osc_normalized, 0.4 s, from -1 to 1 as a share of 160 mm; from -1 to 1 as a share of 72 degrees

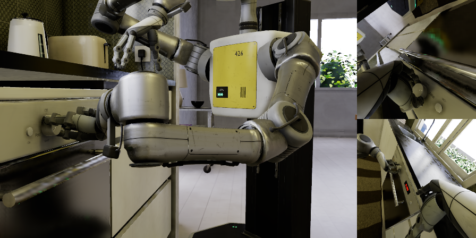R 486 18 913, 0 0 -100, 100 0 0, 104, tips 9 -10 133, 25 112 135, 7 113 135, -11 113 131. L 774 207 773, 71 -71 1, 66 66 37, 30, tips 15 -27 134, 26 -74 136, 7 -72 135, -11 -47 60. Camera 961 905 836, -56 -83 -7, -83 56 0

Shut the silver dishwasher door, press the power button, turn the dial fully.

[0.000, 0.000, 0.000, 0.000, 0.000, 0.000, -1.00, 0.000, 0.000, 0.000, 0.000, 0.000, 0.000, 0.000, 0.000, 0.000, 0.000, 0.000, 0.000, -0.007, 0.005, 0.004, 0.006, 0.000, -0.001, 0.44, -0.012, 0.126, 0.031, 0.006, -0.082, 0.020, -0.001, -0.069, 0.027, 0.000, 0.000, 0.000]
